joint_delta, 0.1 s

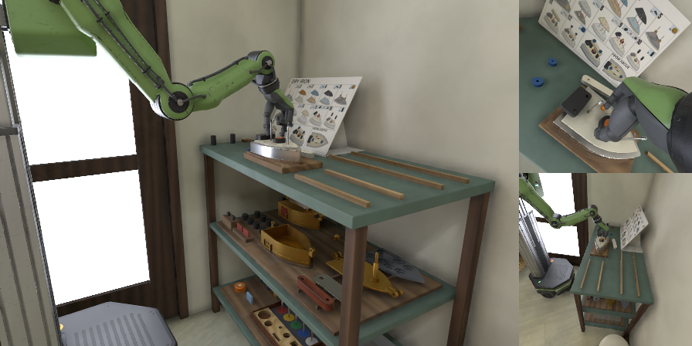R joints 32 -3 84 -87 -3, 615 -125 896, -14 1 -99, 99 8 -14, 28, tips 15 17 124, 15 76 127, 6 44 74, -10 40 66. Torso joints 736. Base. Camera -17 -1010 1050, 52 81 -26, 84 -54 -1

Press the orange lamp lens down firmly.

R512501487483500501t500500500i500501500m500500499r500501500 B500500500
